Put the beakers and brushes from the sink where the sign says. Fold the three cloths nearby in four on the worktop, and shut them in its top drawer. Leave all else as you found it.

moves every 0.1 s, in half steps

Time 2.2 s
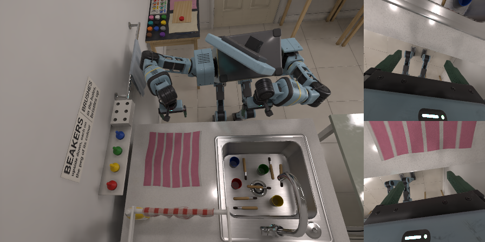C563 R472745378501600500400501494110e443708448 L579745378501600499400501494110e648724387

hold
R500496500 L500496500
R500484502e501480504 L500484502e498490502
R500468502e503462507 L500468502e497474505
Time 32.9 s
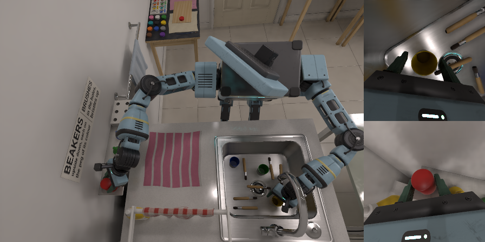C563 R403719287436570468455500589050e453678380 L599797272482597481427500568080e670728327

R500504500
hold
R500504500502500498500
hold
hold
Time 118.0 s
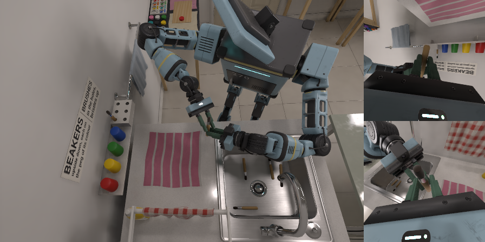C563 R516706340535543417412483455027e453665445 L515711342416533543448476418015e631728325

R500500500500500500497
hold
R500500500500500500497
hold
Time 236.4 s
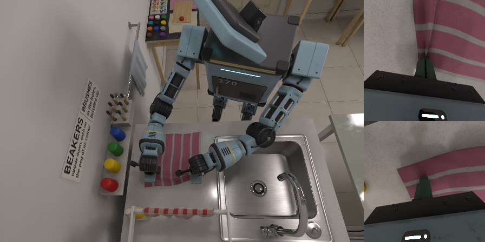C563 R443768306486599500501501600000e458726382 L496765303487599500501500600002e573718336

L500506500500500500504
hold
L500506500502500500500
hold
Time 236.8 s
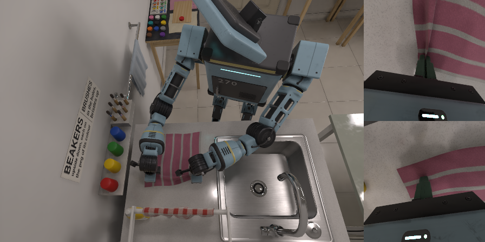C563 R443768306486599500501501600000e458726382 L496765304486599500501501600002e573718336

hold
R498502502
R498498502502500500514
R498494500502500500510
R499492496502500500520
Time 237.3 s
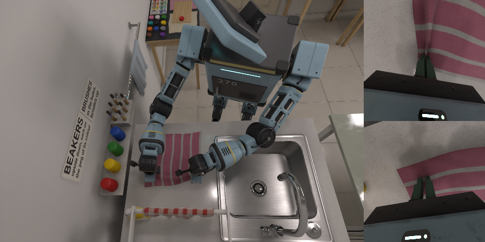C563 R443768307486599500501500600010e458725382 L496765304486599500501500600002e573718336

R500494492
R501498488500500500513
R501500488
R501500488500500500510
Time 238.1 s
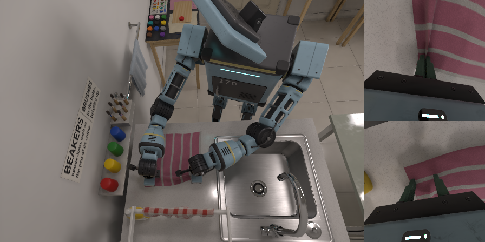C563 R443767302486599501501499600046e461721377 L496765304486599500501500600002e573718336

hold
hold
R498506500
R498508500
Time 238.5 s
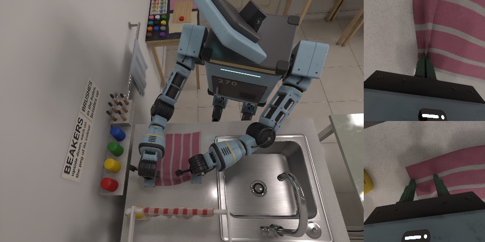C563 R443767301486599501501499600046e461721377 L496765304486599500501500600002e573718336

R500510500
R500510500
R500508500
R500506500
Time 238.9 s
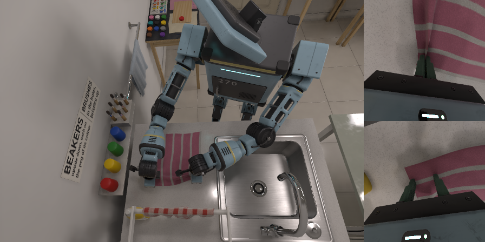C563 R443768301486599501501499600046e461721377 L496765304486599500501500600002e573718336

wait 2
R500506502500500500495
hold
R499506504500500500493
R499506506500500500493
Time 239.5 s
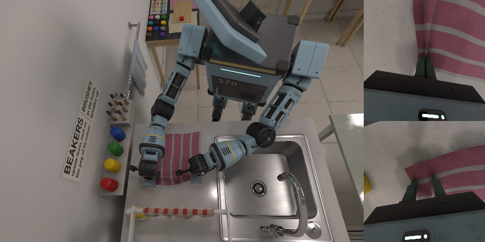C563 R443768302486599501501499600036e461721377 L496765304486599500501500600002e573718336

R499508506500500500495
R499508506500500500493
R499508506
R501508506500500498496
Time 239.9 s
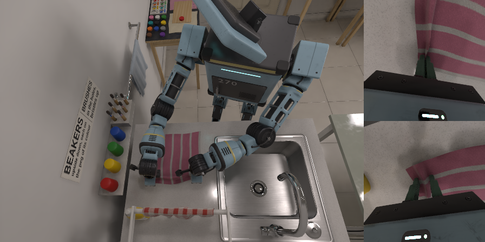C563 R443768303485599500501500600027e460722378 L496765304486599500501500600002e573718336

R501508506
R501508506502500500496
R499508506
R499508506500500500495
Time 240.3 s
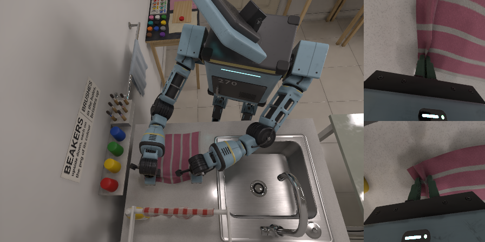C563 R443768304486599501501499600018e460723379 L496765304486599500501500600002e573718336

R499508506
R501508506502500498496
R500508508
R500508508500500500497
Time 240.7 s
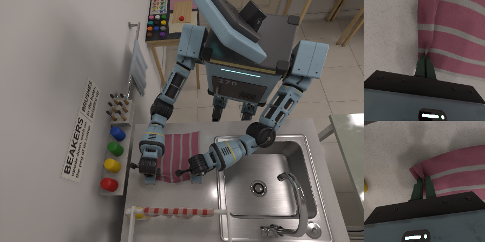C563 R443768304486599501501499600009e459724380 L496765304486599500501500600002e573718336

hold
R499508506502500500497
R499508506e493498505
R499508506
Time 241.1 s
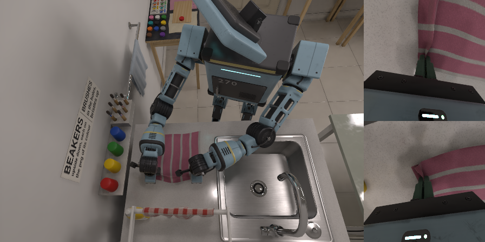C563 R443768305486599500501500600002e458725381 L496765304486599500501500600002e573718336

R499508506500500500504
hold
hold
hold
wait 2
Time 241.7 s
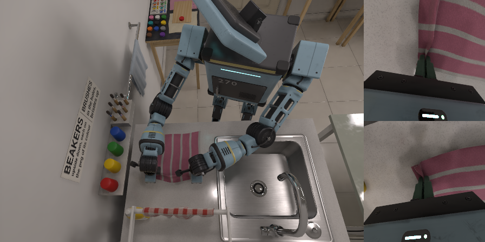C563 R443768306486599500501500600002e458725382 L496765304486599500501500600002e573718336

R500502502502500498500 L500500500
R499496504 L500494502
R499486504 L500484502500502500500
R501476506500502500500 L501476504
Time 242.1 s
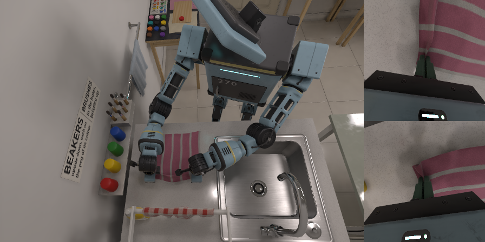C563 R443767307486599501501499600002e457725382 L496763304486599500501500600002e573718335

R500474508 L501474506
R502476509 L500474508502500500500
R502476511 L500474510
R499476512 L499476512
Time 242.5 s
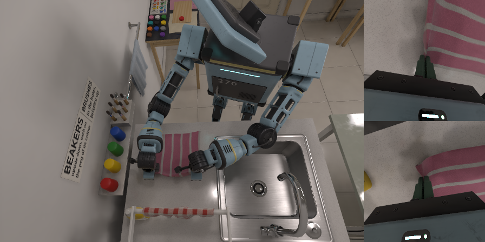C563 R443760309486599501502500600002e456724383 L496757306486599501502500600002e574716335

R500480510 L500480510
R500486508 L500486508
L501494504
hold
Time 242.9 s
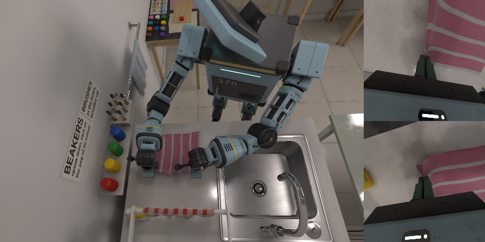C563 R443757310486599501502499600002e455724383 L496754307486599501502500600002e574716334

hold
hold
L500500500
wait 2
B495498500
B483494500
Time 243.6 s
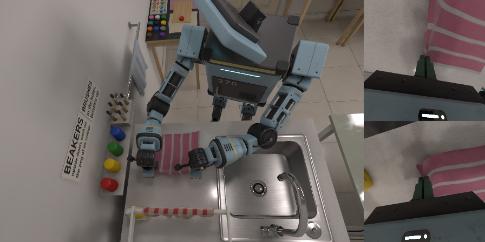C563 R443758310486599501502499600002e455724384 L496754307486599501502499600002e574716335

L499500504 B468489500
B456484500
B449482500
B448481500
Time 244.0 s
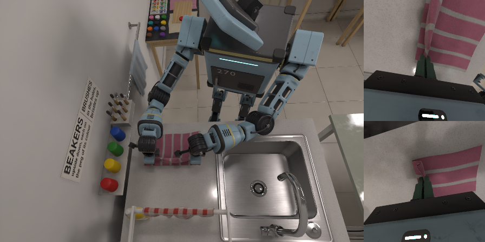C563 R443757325486599501502499600002e455724402 L496754323486599501502499600002e574716353

R500502500 B453483500
B462486500
B475491500
B490496500
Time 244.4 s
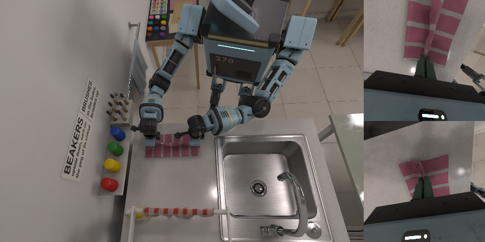C563 R443757348486599500502500600002e455724420 L496753345486599500502500600002e574716371

hold
hold
hold
hold
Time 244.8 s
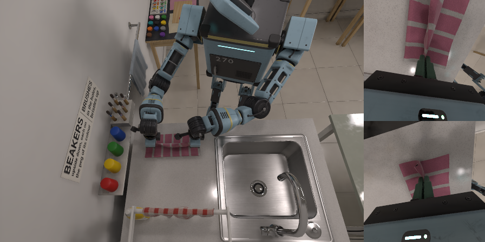C563 R443758346486599501502499600002e455724420 L496754344486599501502499600002e574716371

hold
hold
hold
hold
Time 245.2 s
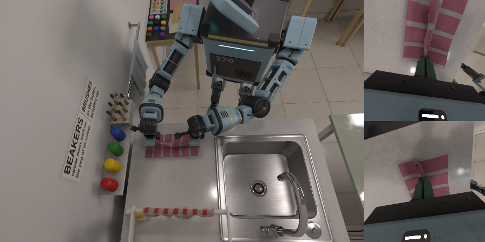C563 R443758347486599501502499600002e455724421 L496754344486599501502499600002e574716371

hold
R500502502496500501500 L500502502496500501500
R502504502492500500500 L500504502492500500500
R502506502486500499500 L502506502486500499500
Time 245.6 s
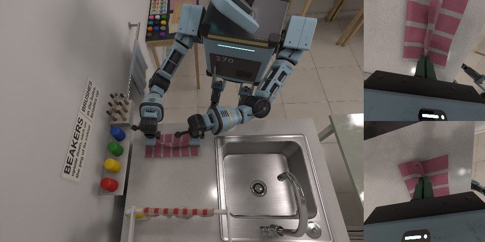C563 R443758347486599498502502600002e454725422 L496754345486599498502502600002e575717371

R502506502482500500500 L502506502482500500500
R499508504480498500500 L499508504479500502500
R501508504480498500500 L499508504479500502500
R501508504479500502500 L499508504480500500500
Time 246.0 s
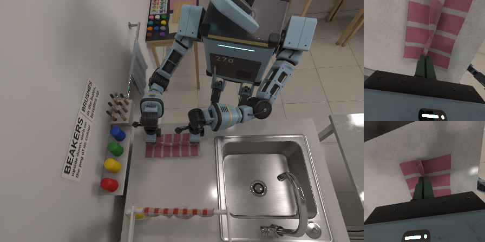C563 R443759348486598484501517599002e452731429 L496756345485598483502517599002e577721372

R501508504479500502500 L499508504482500500500
R501508504480500500500 L501510506482500500500
R501510504480500500500 L501510504480500500500
R501510504482498500500 L499510504480500500500
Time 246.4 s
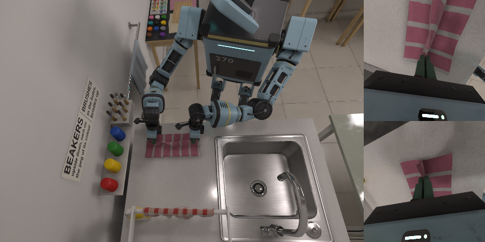C563 R443761349486594469502532595002e451737438 L496758346486594469502531595002e579724372

R501510506482498500500 L499510506479500502500
R501510506480500500500 L501510506479500502500
R501512504480500500500 L501510504482500500500
R499508504484500501500 L501508504484500499500
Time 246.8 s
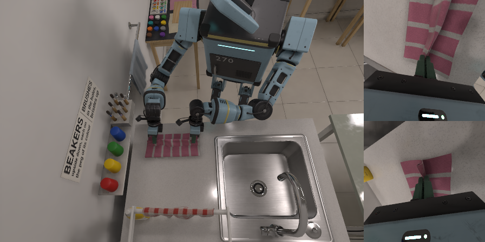C563 R443763350486589457501543590002e450742446 L496760347485589457501544590002e580726373

R501506504487500501500 L499506504488500499500
L500502502494500501500
hold
hold
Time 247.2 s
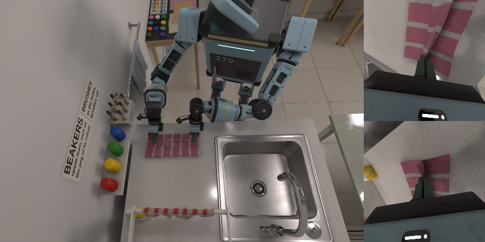C563 R443764351485586451501550587002e451744450 L496761348485586451501550587002e580727373

hold
R500502500506500499500 L500502498506500499500
R498502500513500499500 L500502498512500501500
R498504498518500500500 L500504500518500500500
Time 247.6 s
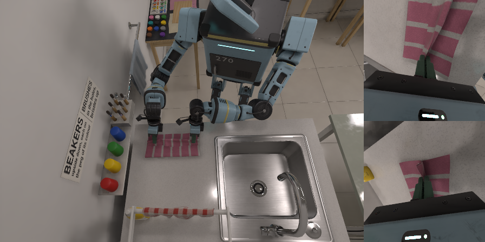C563 R443765351486589456501545590002e450743448 L496761348485589456501545590002e580727373

R500506498522500501500 L500506500523500499500
R500506500525500499500 L500504500525500499500
R498504500527502500500 L500504500527500500500
R500504500527502500500 L500504500527500500500
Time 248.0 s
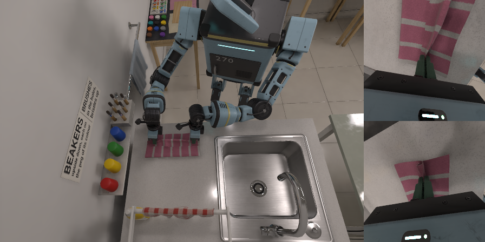C563 R443766351486595473502527596002e451739439 L496762348486595474501527596002e579726373

R498502500527500500500 L500504500527500500500
R498502500527500500500 L500502500527500500500
R500502500527500500500 L500502500527500500500
R500504500525500499500 L500504500525500499500
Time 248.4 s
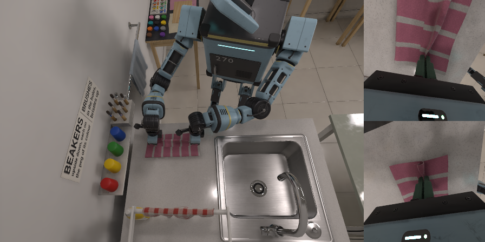C563 R443766351486599493501508600002e453733430 L496763348486599493502507600002e577723373

R498502502525500499500 L500504502523500499500
R498502502518502500500 L500504502518500500500
R500504500512500501500 L500504500512500501500
R500506500 L502504500506500499500
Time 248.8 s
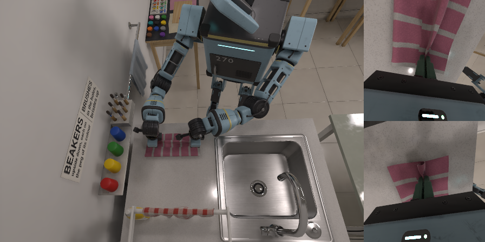C563 R443767351486599505501495600002e456729423 L496764348486599505502495600002e575721374

R500504500502500500500 L500504500
R500504500 L500504500
R500504500 L500504500
hold
R500502500
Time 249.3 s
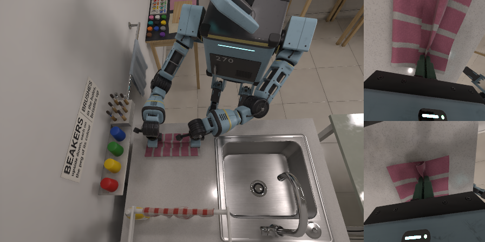C563 R443768351486599505501495600002e456728423 L496764348487599505502495600002e575721374

hold
hold
R501502506500500500520 L501500506502500500520
R500502510 L500500510
R499502512 L499500512
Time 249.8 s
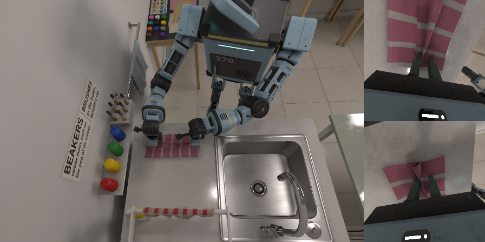C563 R443768352486599505501495600022e455729424 L496764349486599506502494600022e575722374

R501502513 L499502512
R501502516 L501502515
R500504520e488506518 L502502519
R499504522e486506519 L501502523
